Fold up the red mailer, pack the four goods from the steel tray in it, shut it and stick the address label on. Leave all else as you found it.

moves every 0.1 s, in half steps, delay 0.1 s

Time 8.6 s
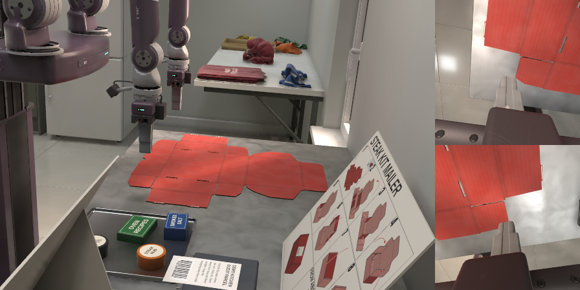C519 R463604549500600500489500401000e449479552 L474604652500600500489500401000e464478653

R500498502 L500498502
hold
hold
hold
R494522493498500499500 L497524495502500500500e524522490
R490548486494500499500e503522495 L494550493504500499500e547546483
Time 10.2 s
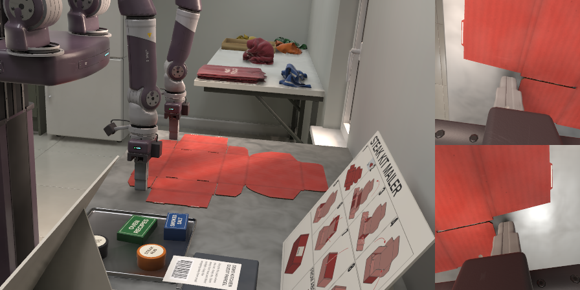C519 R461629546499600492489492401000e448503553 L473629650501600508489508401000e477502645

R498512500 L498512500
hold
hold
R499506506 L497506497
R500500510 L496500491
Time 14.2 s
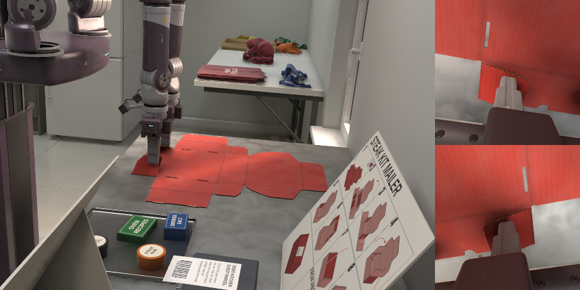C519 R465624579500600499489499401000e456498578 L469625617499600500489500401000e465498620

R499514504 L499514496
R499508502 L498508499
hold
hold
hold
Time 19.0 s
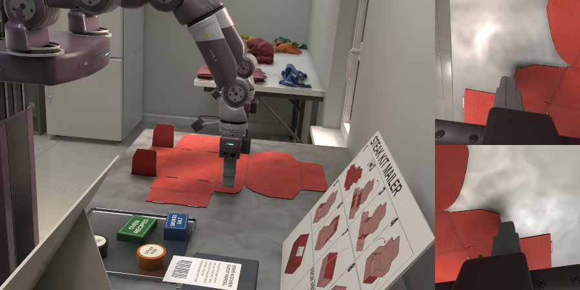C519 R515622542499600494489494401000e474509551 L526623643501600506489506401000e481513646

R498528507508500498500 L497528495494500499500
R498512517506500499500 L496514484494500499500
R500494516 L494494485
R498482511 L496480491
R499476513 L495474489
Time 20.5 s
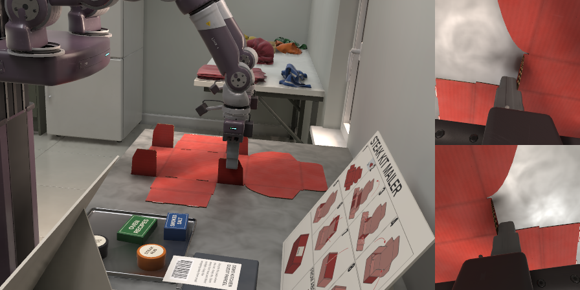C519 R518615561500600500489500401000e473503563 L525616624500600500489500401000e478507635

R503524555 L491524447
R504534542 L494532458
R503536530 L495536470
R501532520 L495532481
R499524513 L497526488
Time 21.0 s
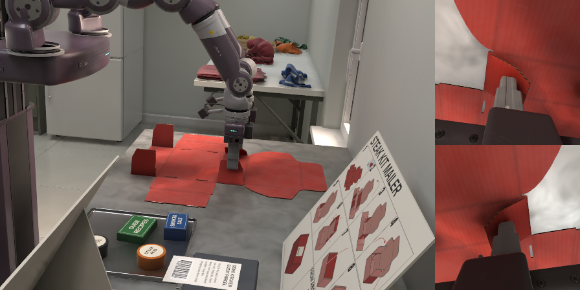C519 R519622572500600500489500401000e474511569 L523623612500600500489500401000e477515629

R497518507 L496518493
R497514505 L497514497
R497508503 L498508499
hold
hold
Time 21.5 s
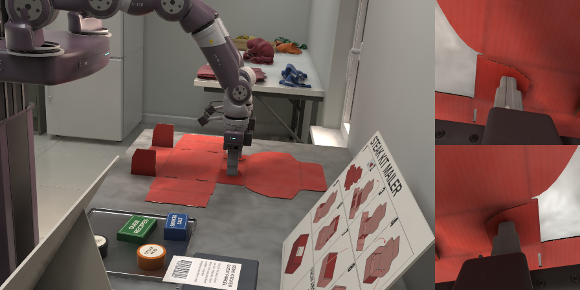C519 R519626574501600500489500401000e474515570 L523627610500600500489500401000e478520628

R497458503 L496460499
R493416506498500500500 L494416499502500500500
R484400500496500501500 L485398508504500499500
R467410489 L470410520
R441444475498500500500 L445446538502500501500
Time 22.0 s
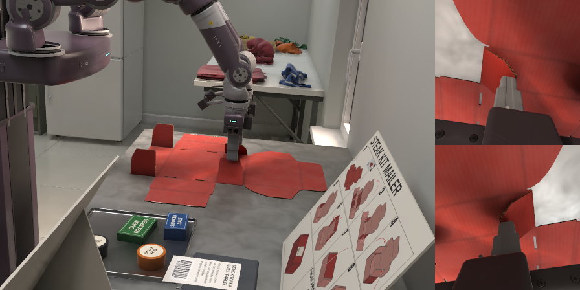C519 R517613575500600499489499401000e472502571 L522614611501600501489501401000e475506628

R417480462496500501500 L427480556504500501500
R411500453 L423500566
R415506444497500503500 L429508572502500501500
R431514428 L448514584504500501500
R451520413496500501500 L469520596
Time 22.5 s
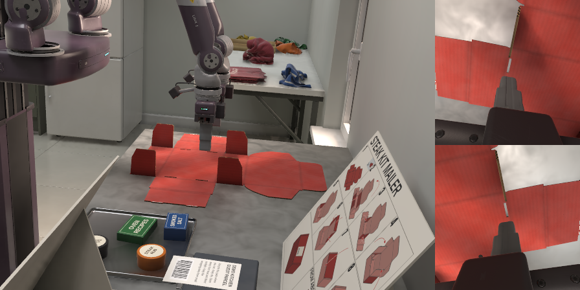C519 R496607562500600496489496401000e466487562 L503608628501600503489504401000e469490637

R465522406496500501500 L487524600504500501500
R473522404496502501500 L495524602504500501500
R474522401496500501500 L498522603504500501500
R474524401494500501500 L497524601
R479534412 L497534591504500499500
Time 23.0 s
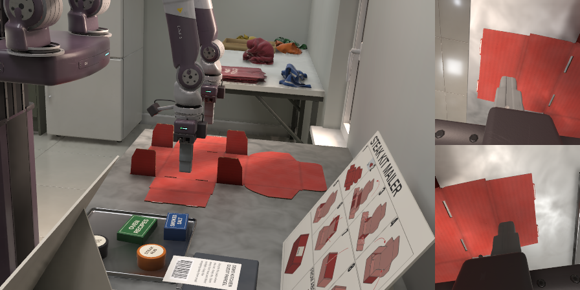C519 R487614536499600494489494401000e466491543 L501615655500600506489506401000e472494654

R483542428496500499500 L500542576506500499500
R489544455 L499546548
R497540480 L498542519
R500528492 L499530506
R500518498498500500500 L499518502
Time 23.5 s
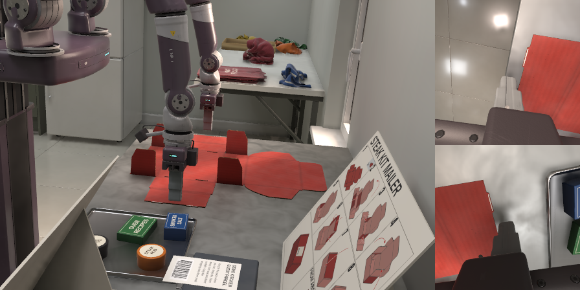C519 R484625524499600492489492401000e466502535 L500627668500600508489508401000e475504661

R500512500 L498512500
R498510500 L498510500
R498508500 L500508500
R498508500 L500506500
L500508500
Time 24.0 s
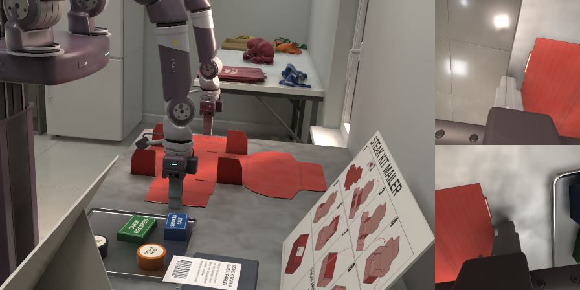C519 R484629523499600492489492401000e467505535 L500629668501600508489508401000e475507661

hold
hold
R498502509 L497504495
R498500517 L495502487
R499500521 L493502481
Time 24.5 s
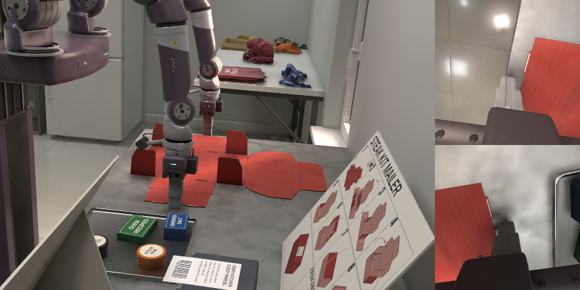C519 R484629524499600491489491401000e467505536 L500629667501600508489508401000e475507661

R498500517 L492502483
R498500511 L495500489
R497496507 L494498493
R497486505 L497488495
R498476507 L497478495
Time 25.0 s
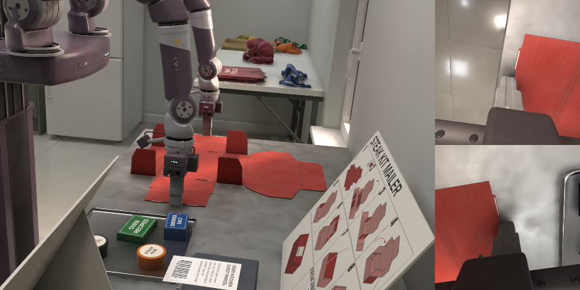C519 R484628526499600491489491401000e467504538 L500629665501600509488509401000e475506659

R496470511 L496470491
R497468513 L495468487
R497470515 L494468485
R498470517 L494468485
R499472521 L495470481
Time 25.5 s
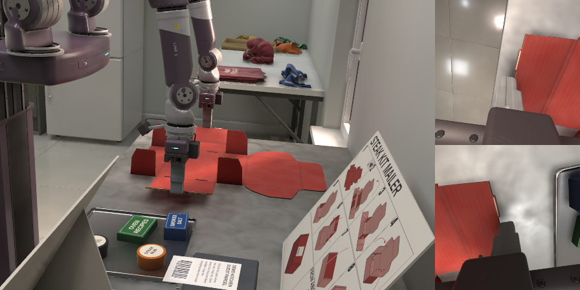C519 R484620528499600491489491401000e466497540 L499621663501600509488509401000e473499658

R498474519 L496474482
R498488499506500499500 L499488502496498501500
R495504479508500498500 L499504523492498500500
R495522468510500498500 L501522531488500501500
R495536470510500498500 L503536530490500500500
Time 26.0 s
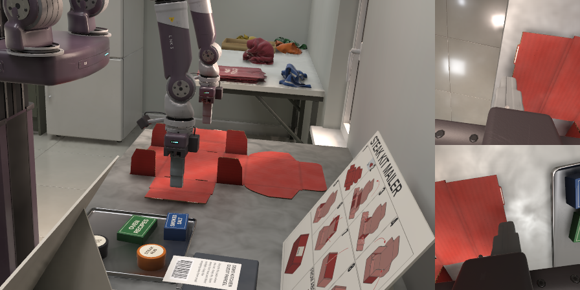C519 R484617527499600495489495401000e465493539 L499618665501600505489505401000e473496659

R496544482508500498500 L500544516492500500500
R498542499 L499542502
R499528513502500500500 L497528488498500500500
R501512520 L495512481
R500494516 L496494484
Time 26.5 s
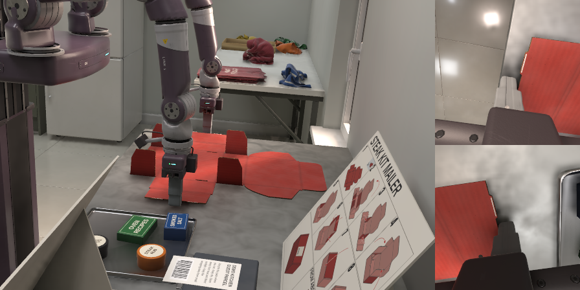C519 R484628526500600500489500401000e467503533 L500629665499600500489500401000e476505663

R498478511 L496478491
R499470513 L495470489
R499464515 L494464485
R501456520 L495458479
R501450529 L494452473
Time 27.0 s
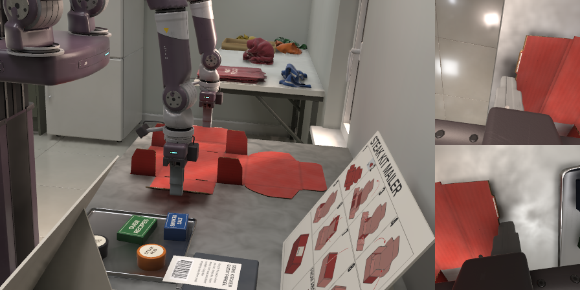C519 R484619529500600499489499401000e465495537 L499620662500600501489501401000e474497660

R503446538 L493446463
R503446547 L491444453
R505448554 L491446447
R504452561 L490452441
R505460565 L491460436
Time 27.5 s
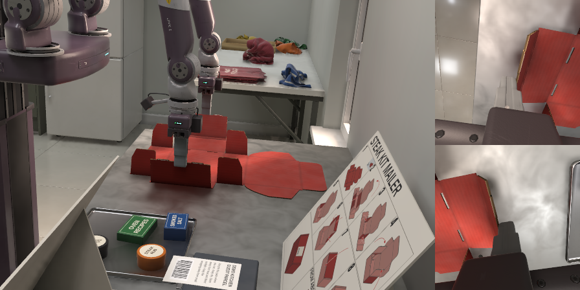C519 R486605542500600499489499401000e462483548 L498606650500600501489501401000e469485651

R505472565 L491472436
R505494565 L491496438
R506518560 L492520440
R504540550 L492540448
R503554538 L495554462
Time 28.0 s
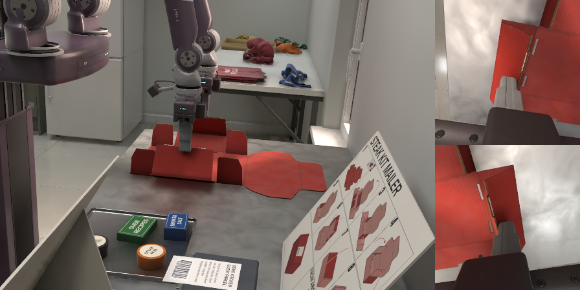C519 R487605557500600499489499401000e463482558 L496606635500600501489501401000e467485642

R501560522 L497560478498500499500
R498550511 L498550490
R497496505 L497496497
R498440500 L496440499
R497418503 L495418497
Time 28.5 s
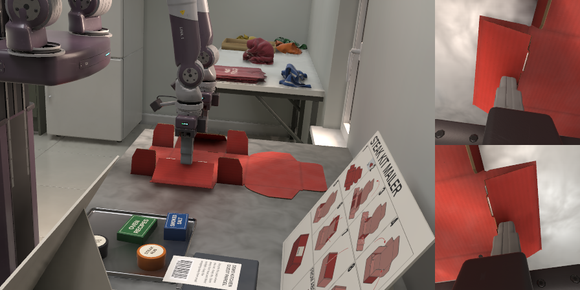C519 R488610561500600500489500401000e466487562 L496611631500600500489500401000e469489638

R497426505 L495426495
R499456504 L497456497
L500484500
hold
R500498500
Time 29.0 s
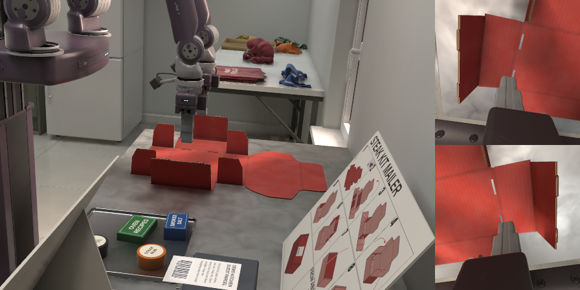C519 R488601562500600500489500401000e461479562 L495602630500600500489500401000e465482639

hold
hold
R496498499 L496498501
R496498499 L496498499
hold
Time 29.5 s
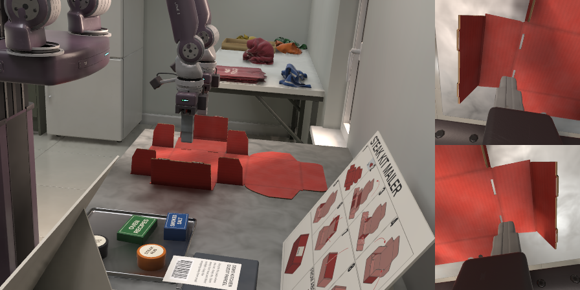C519 R488600562500600500489500401000e461479562 L495601630500600500489500401000e465482639

L496498501
hold
hold
R502500533500478500500 L465496490500518500540
R505502563500454500540 L432496481500540500540
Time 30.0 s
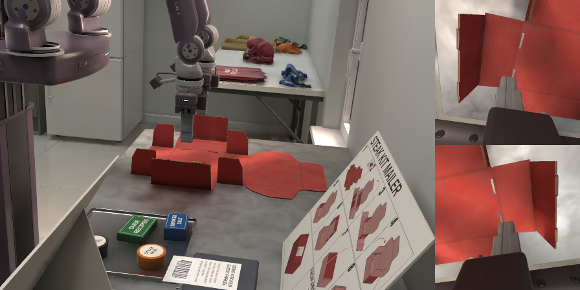C519 R488601565500600500496500400000e461479564 L492601629500600500484500401003e463480638

R504502567500434500540 L429500486500564500540
R502502559500418500540 L437506496500584500540
R503506555502412500540 L443514503500594500540
R504510552502412500540 L448520504500596502522
R502516551500414498500 L454528505500594502500
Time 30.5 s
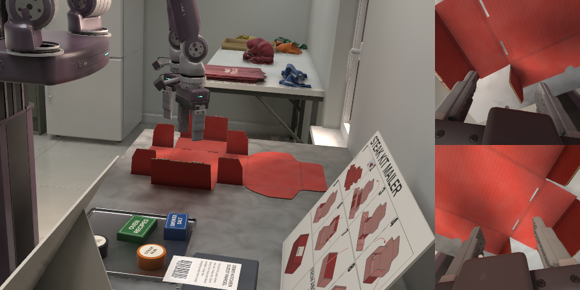C519 R489603581500600500565500424080e462482575 L476604628500600500419500441094e458479635

R501522547500414498500 L460536505500594500500
R501532539500412500500e506516517 L470546503500590500500e501542494
R501544529502418500500e520538522 L480556501500580500500e502554493
R500562516502448500500e515524513 L489570498500550500500e511568493
R498574509500478500500e516532506 L498576499e511574495
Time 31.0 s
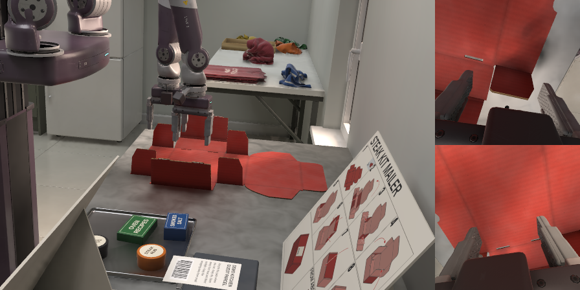C519 R490611590500600500599500483080e464489582 L469616629500600500400500509094e459488633

R499568504e514538507 L498548500e504550501
R500550502e514546505 L498512500e500514502
R498530500 Le500500502
R496518499
R498512499
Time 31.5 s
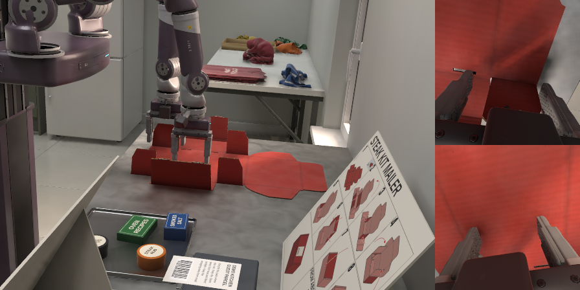C519 R490626591499600500599500489080e469502585 L469625629500600500401500512094e461498632

R500512498 L498500500
R500512500
R498512500
R498516500
R498520500
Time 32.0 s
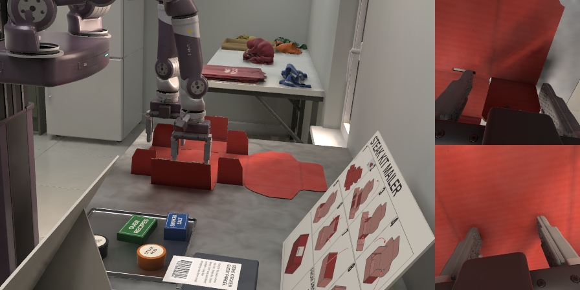C519 R490628591500600500599500488080e469505585 L468625629500600500401500512094e461498632

hold
hold
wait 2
L506500499
hold
L504500501
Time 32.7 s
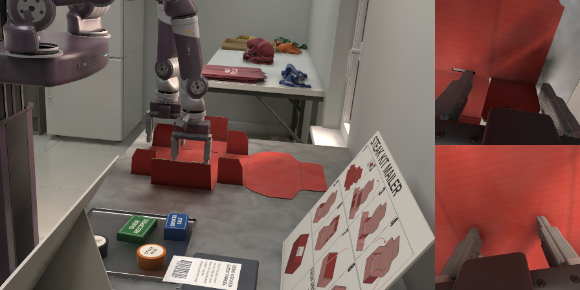C519 R490628591500600500599500488080e469505585 L469625628500600500401500512094e461499632

hold
hold
L502496500
L504482499
L508468498
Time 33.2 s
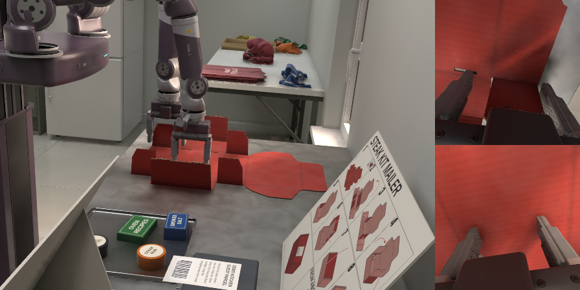C519 R490628591500600500599500488080e469505585 L469625629500600500401500511094e461498632

L516462498
L522462499
L536460496
L548460493
L562466491
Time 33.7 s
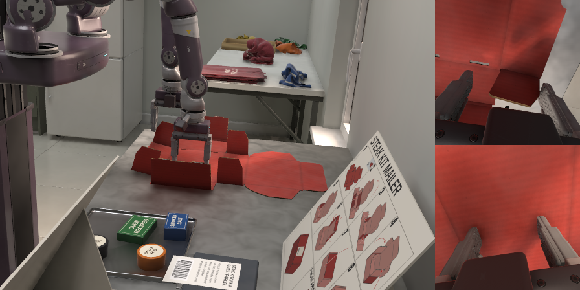C519 R490628591500600500599500488080e469505585 L473615628499600500401499512094e460490634

L570474492
L570488492
L566500492
L558512494
L548520495
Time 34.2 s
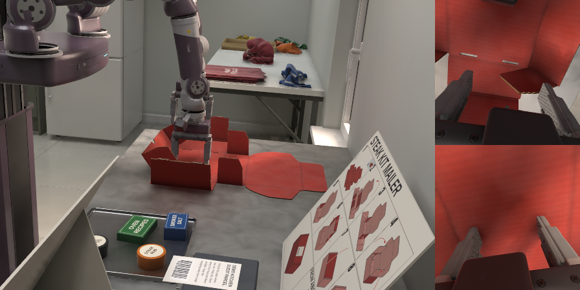C519 R490628591500600500599500488080e469505585 L490609626498600500401498512094e464489636

L536524496
R498516500 L524524498
R496496499 L513520501
R496472499 L504518501
R496448501 L500516502
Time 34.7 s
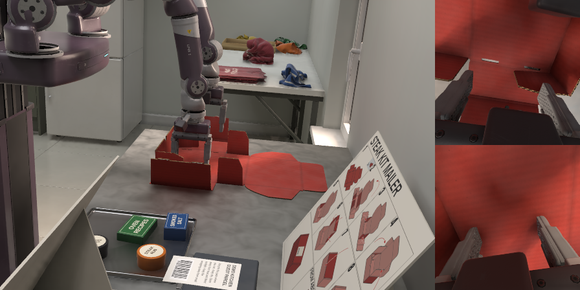C519 R490628591499600500599501488080e469505585 L498612625498600500401498512094e467493635

R494436501
R492420500 L492512502
R488410501500500500500
R470430503
R448460506
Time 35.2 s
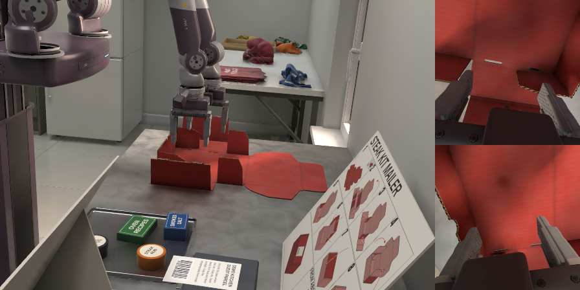C519 R488609591501600500599499488080e463487583 L499612625499600500401499512093e467494635

R440492508501500504500
R444518507
R466548504499500504500
R490572500499500506500
R508576498501500506500
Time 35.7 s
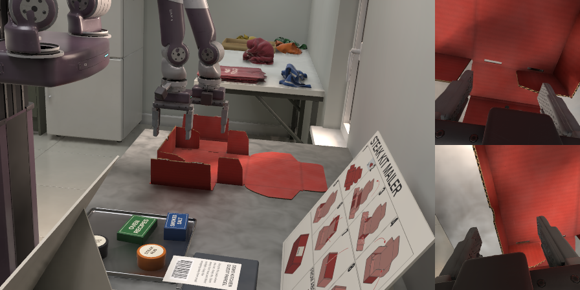C519 R476612592498600500599502488080e462489587 L499612625499600500401499512093e467494635

R514566497501500504500
R512548499 L492512502
R508530500
R502520500
R500516500
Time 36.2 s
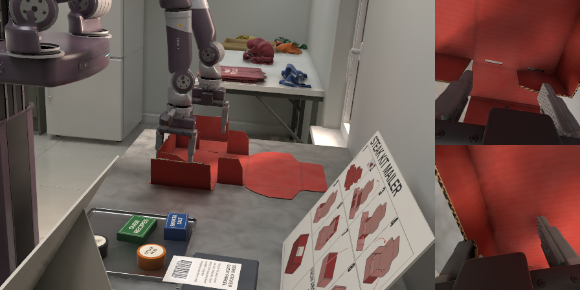C519 R479626592495600500599505488080e467501587 L499613625499600500401499512093e467494635

R498514500
R500512500
R500516500
R498518500
R498518500
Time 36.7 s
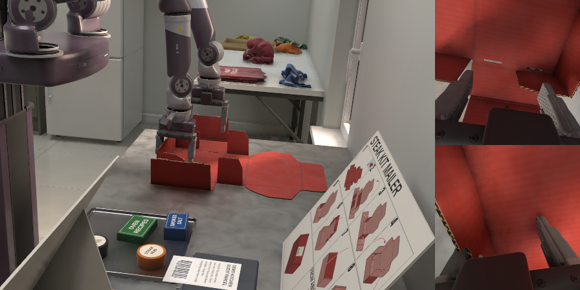C519 R479628592497600500599503488079e467503587 L499612625499600500401499512093e467494635

hold
hold
L512482499
L534456494
L565460489
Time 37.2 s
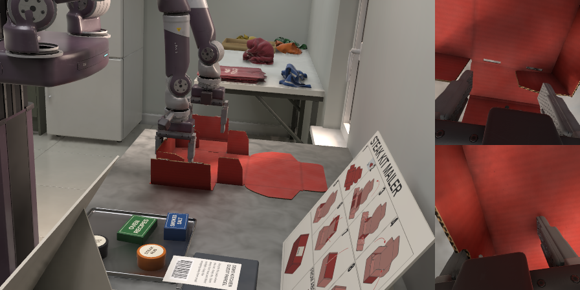C519 R479628592499600500599501488079e467503587 L499611625498600500401498512094e467493635

L582484489
L588506489
L580524491
L550554494
L520578497
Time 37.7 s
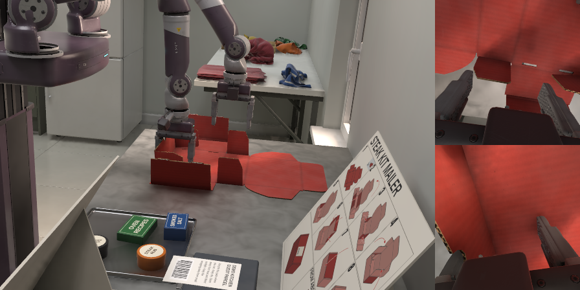C519 R479628592499600500599501488080e467503588 L519608622499600500401499512094e474501635

L504582499
L498570500
L492526502
L486480501
L482460502
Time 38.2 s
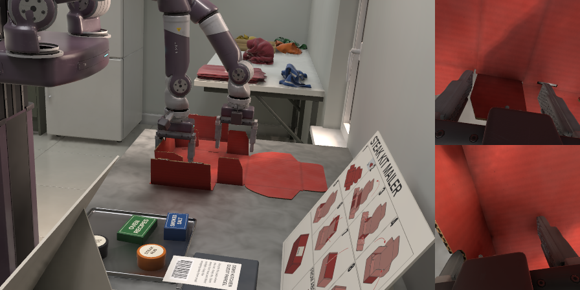C519 R479628592499600500599501488080e467503588 L521624622499600500401499512094e477515635

L476460504500502500500
L466462504
L456462504
L442468508502500508500
L436474509503500512500
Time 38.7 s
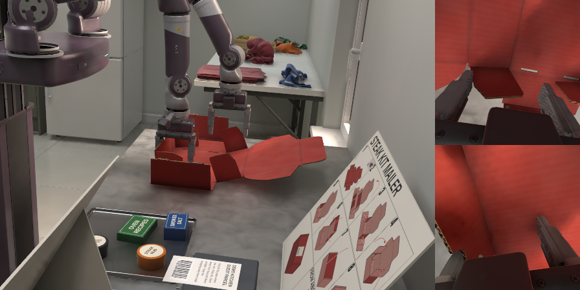C519 R479628592499600500599501488079e467503588 L514613623501600499401501512094e473501635

L432484510504500516500
L434496509502500518500
L444506507502500518500
L454512505502500516500
L468518504501500514500
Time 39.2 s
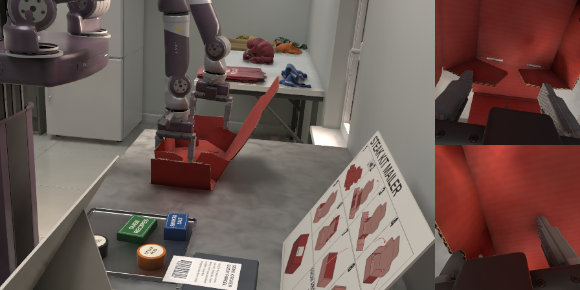C519 R479628592499600500599501488080e467503588 L498608625491600501401491512094e468493635

L480520503502500510494
L492524502501500504500
L498526500500500498488
L503528497498500492500
L507526494497500488494
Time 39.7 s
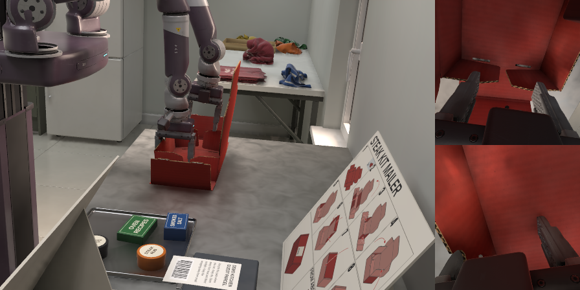C519 R479628592499600500599501488080e467503588 L494611625491600502401491512074e467494635

L508528492498500490500
L506528490499502494493
L502530489
L500526490
hold
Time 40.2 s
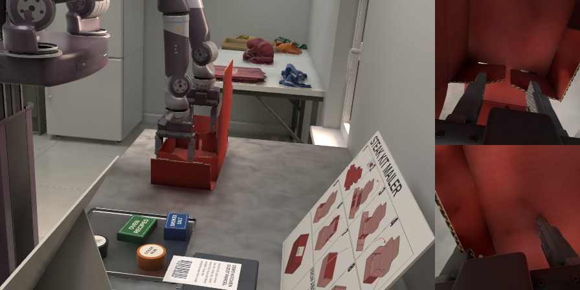C519 R479628592499600500599501488080e467503587 L495612622501600500401501513058e466493633

hold
hold
hold
R496470499
R494424499
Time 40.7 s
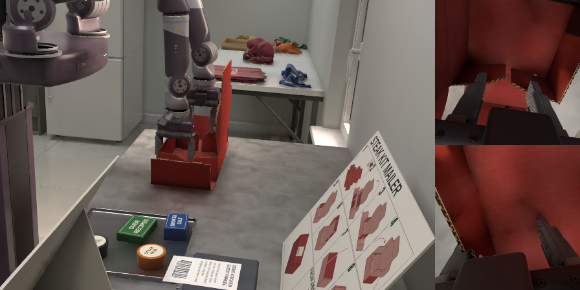C519 R478626592498600500599502488080e466501587 L495613622500600500401500513058e466493633

R498394500
R499392496501504506460
R499408471501532504460
R499430443499564502471
R497460417498580500500
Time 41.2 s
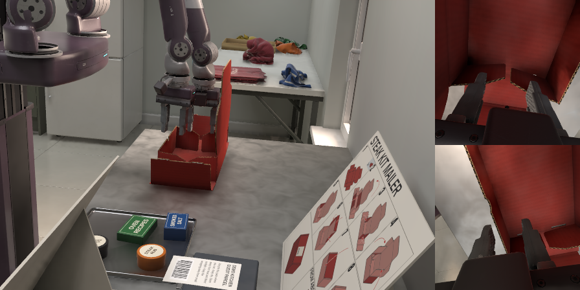C519 R477600586497600502593504464030e458478579 L495613622500600500401500513058e466493633

R496486398496588501500
R494498390496590501500
R494498388498590500500
R494500388496590499500
R492500387496588499500
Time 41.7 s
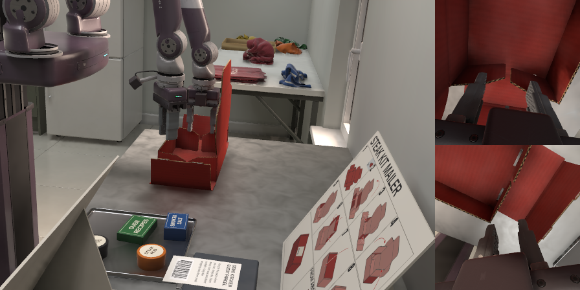C519 R475598557499600502536502407030e457474557 L495613622500600500401500513058e466493633

R494498388496582499500
R495502392496570501500
R495528409496540501500
R495558429498514500500
R499584463
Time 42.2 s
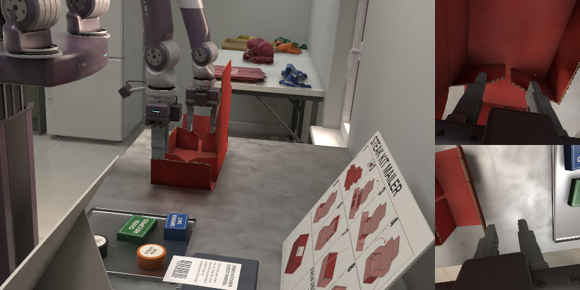C519 R473602532500600501488501401030e456477540 L495613622501600500401500513058e466493633

R502598491
R501594504
R500576508498500499500
R501546512
R502520518500500498537
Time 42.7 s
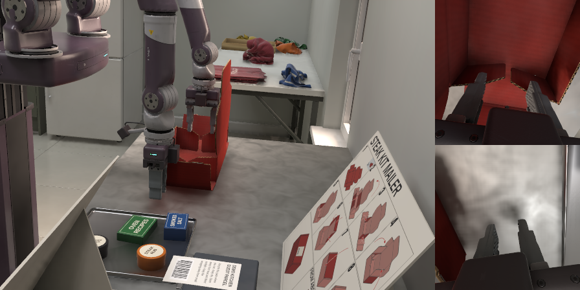C519 R473625530500600501487501401030e464498534 L495613622500600500401500513058e466493633

R506504525
R506500527
R504500518
R504500507500500500500
hold
